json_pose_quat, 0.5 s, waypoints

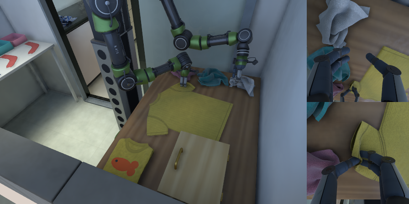R 284 137 14, 0 0 -100, 19 -98 0, 0, tips 0 -4 137, 12 10 142, -12 10 142. L 581 198 107, 0 0 -100, 26 -97 0, 38, tips 0 28 145, 12 -27 146, -12 -27 146. Base. Camera 632 -799 813, -39 61 -69, 87 48 -7
{"right": {"position": [0.284, 0.137, 0.014], "rotation": [0.000, 0.995, 0.097, -0.002], "gripper": 0.000, "thumb": [0.000, -0.004, 0.137], "index": [0.012, 0.010, 0.142], "middle": [-0.012, 0.010, 0.142]}, "left": {"position": [0.581, 0.198, 0.107], "rotation": [0.001, 0.991, 0.131, -0.001], "gripper": 0.038, "thumb": [0.000, 0.028, 0.145], "index": [0.012, -0.027, 0.146], "middle": [-0.012, -0.027, 0.146]}, "base": [0.000, 0.000, 0.000]}

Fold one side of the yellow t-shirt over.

{"right": {"position": [0.285, 0.131, 0.014], "rotation": [-0.001, 0.995, 0.097, -0.002], "thumb": [0.000, -0.005, 0.140], "index": [0.012, 0.007, 0.143], "middle": [-0.012, 0.007, 0.143]}, "left": {"thumb": [0.000, 0.029, 0.145]}}
